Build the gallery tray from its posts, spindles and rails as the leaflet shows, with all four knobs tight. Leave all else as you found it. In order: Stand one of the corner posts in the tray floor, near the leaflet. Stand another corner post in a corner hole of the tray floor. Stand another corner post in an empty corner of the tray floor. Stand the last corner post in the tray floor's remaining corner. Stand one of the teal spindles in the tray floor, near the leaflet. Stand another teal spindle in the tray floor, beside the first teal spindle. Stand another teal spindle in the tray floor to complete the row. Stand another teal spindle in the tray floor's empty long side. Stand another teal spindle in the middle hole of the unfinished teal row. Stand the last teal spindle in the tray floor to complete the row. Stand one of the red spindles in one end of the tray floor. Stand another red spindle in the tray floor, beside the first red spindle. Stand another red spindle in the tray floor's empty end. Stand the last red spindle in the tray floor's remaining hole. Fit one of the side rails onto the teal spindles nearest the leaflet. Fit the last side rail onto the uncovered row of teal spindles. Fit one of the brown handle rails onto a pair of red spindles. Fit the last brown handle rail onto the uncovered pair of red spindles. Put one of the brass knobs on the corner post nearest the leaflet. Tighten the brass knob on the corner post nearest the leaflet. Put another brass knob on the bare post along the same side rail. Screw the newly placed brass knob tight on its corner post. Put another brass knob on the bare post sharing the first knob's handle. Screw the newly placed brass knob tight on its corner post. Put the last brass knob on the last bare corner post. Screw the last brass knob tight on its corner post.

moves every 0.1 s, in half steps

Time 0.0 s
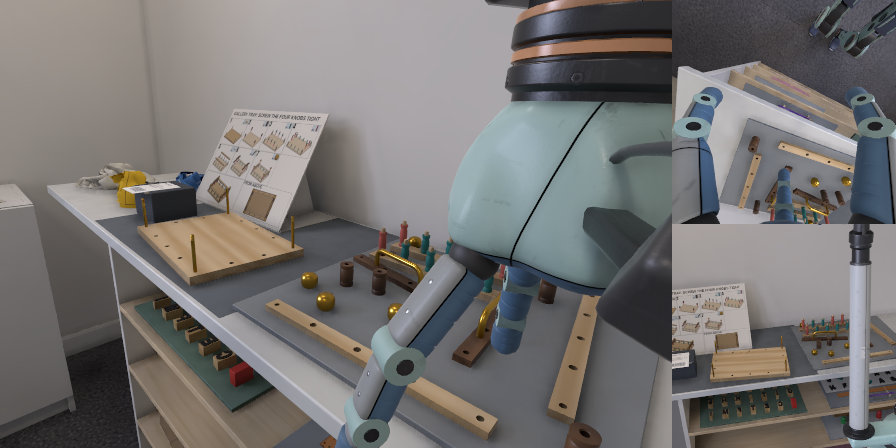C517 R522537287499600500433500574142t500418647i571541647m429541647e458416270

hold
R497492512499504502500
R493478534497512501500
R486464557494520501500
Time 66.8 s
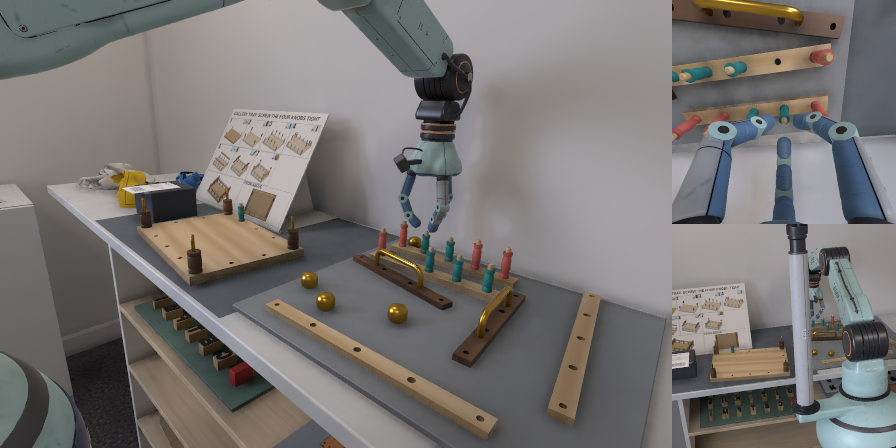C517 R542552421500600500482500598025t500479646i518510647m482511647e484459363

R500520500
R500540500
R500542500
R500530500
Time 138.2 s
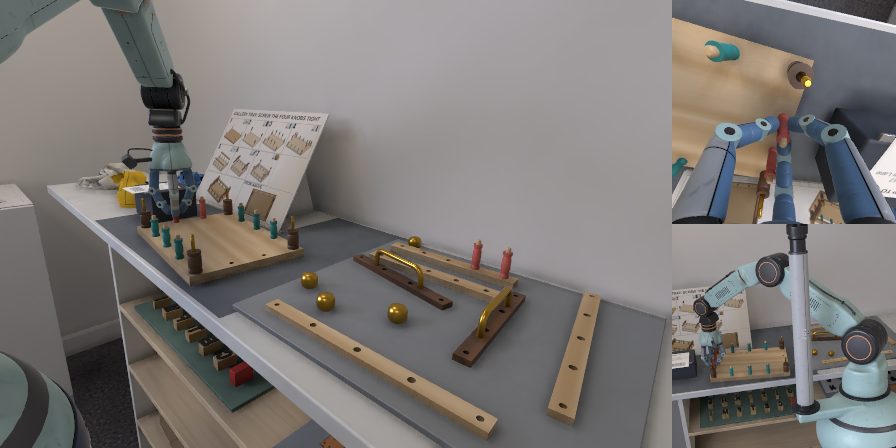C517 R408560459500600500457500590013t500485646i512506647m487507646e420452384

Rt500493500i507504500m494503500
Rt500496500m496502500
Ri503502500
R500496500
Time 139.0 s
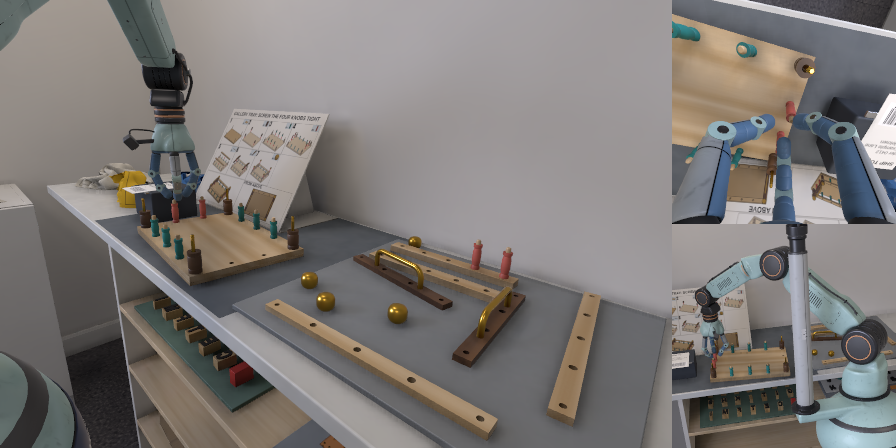C517 R412548457500600500458500591025t500480646i518510647m482510646e422446381

R578448473500504500500
R595478467
R602496464498504499500
R604502465498506499500
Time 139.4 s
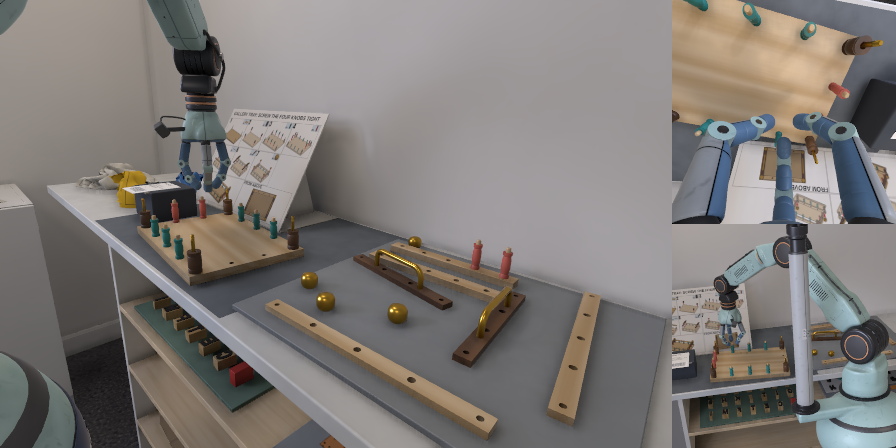C517 R433543450500600500461500592025t500480646i518510647m482510646e431438374

R605502464498506499500
R603502463500506500500
R603502463500506500500
R602502464498504499500
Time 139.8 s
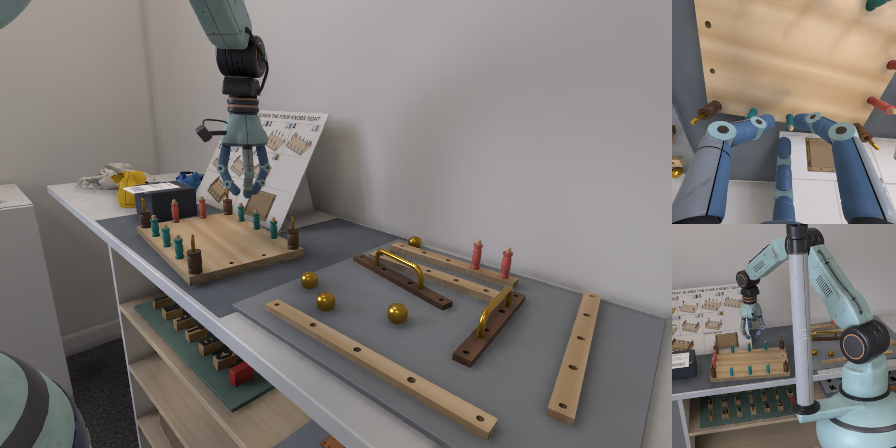C517 R455544442499600500465500594025t500480646i518510647m482510646e441434369

R604502465498504499500
R602502464498506499500
R602502464501506498500
R602504464501506498500
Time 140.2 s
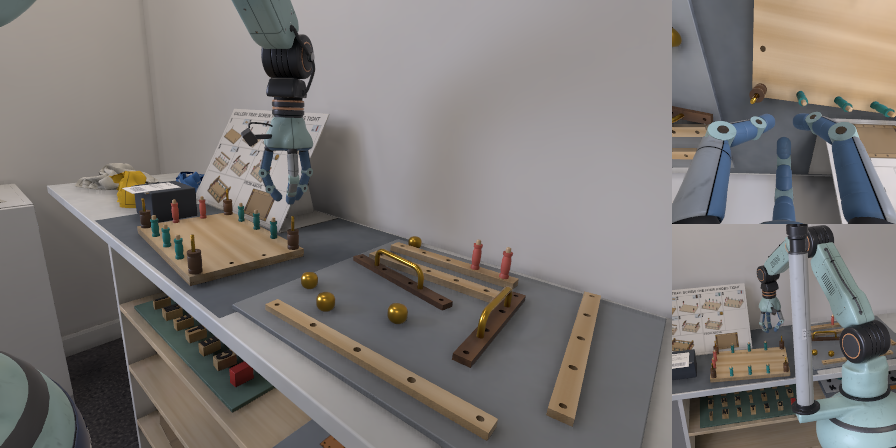C517 R478544434499600500469500595025t500480646i518510647m482510646e451434365

R603504463
R602502464498504499500
R602502464498506499500
R602502464499506497500
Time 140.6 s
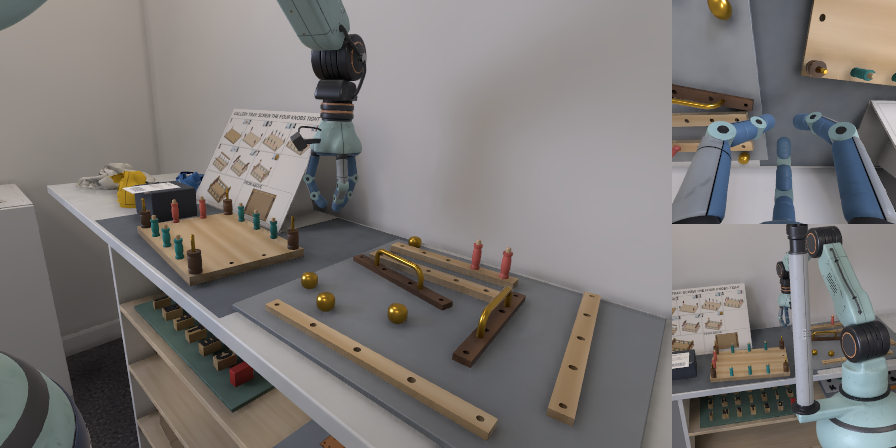C517 R498545426499600499472500596025t500480646i518510647m482510646e461436362

R604502465501506498500
R602502464500506500500
R605502464498504499500
R605502464498504499500
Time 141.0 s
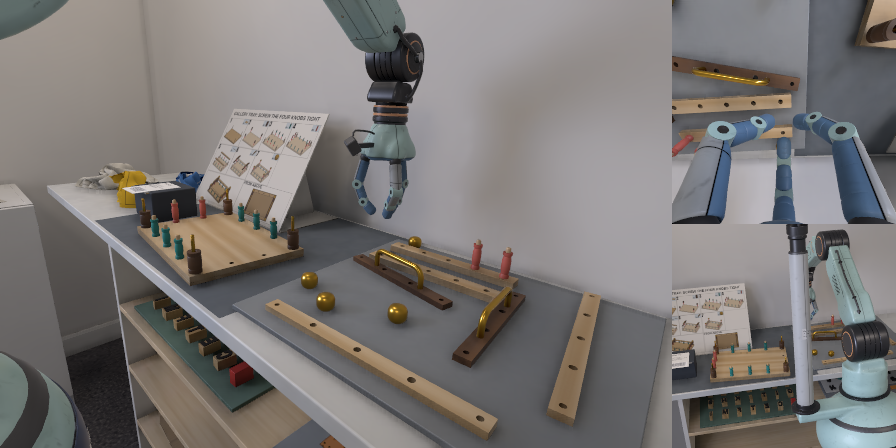C517 R523545417499600499476501597025t500480646i518510647m482510646e471441359

R604502465501506498500
R602502464501506498500
R603502463499506497500
R601504466
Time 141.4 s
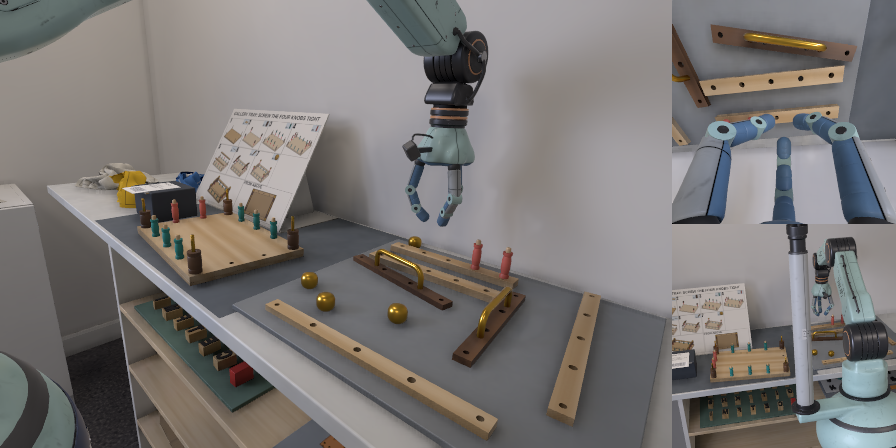C517 R546545409499600499480500598025t500480646i518510647m482510646e483449356

R592508470500504500500
R575510474500504500500
R548516483
R524520491
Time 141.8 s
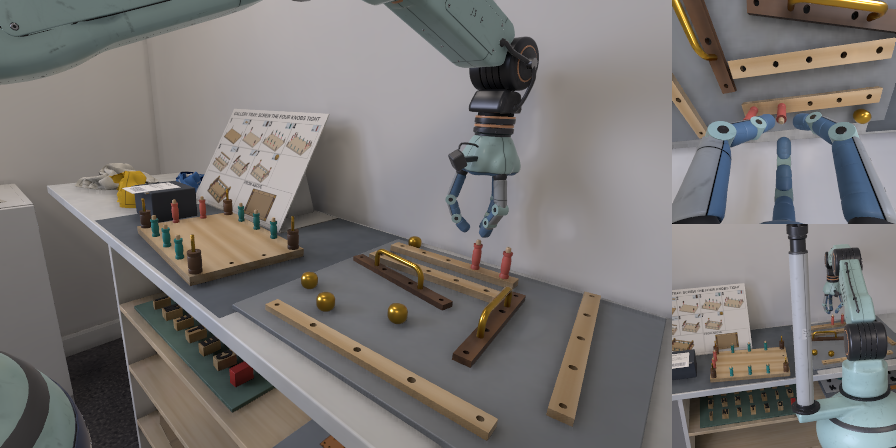C517 R560548404499600499482500598025t500480646i518510647m482510646e492461355

R508514498
R503506499
hold
hold
hold
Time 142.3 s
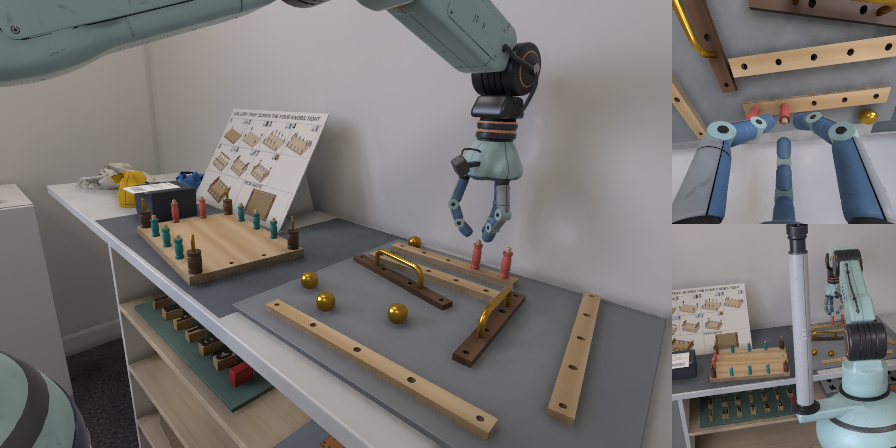C517 R561550404499600499482500598025t500480646i518510647m482510646e493462355

R500514500500502500500
R500528500
R500534500500500500500
R500534500
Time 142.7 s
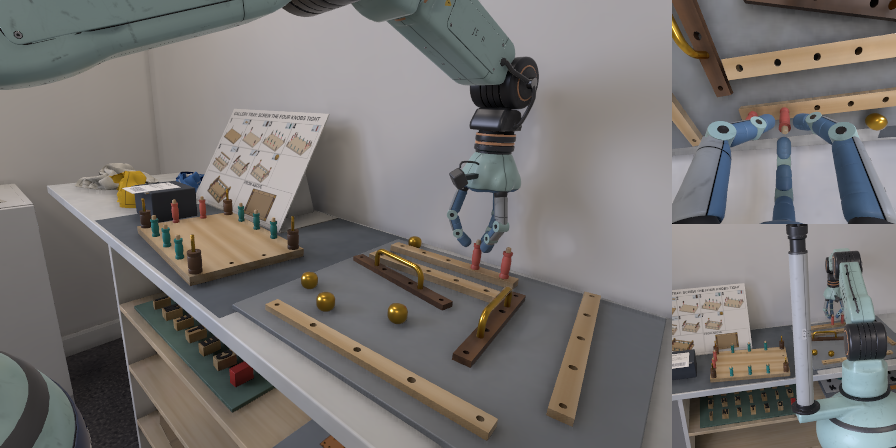C517 R561555404499600499482500598025t500480646i518510647m482510646e493464355

R500528500
R500518500
R500508500
R500504500
